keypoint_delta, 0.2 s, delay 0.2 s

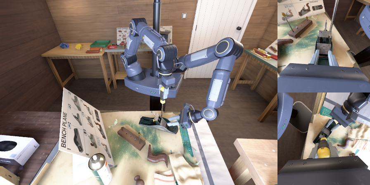R 111 420 544, -1 100 -1, 36 -1 -93, 32. L 160 604 511, -77 57 28, 34 0 94, 31. Base. Camera 670, -3 59 80, 100 5 0

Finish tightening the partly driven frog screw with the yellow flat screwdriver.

R499506501503500458502501540 L500500500
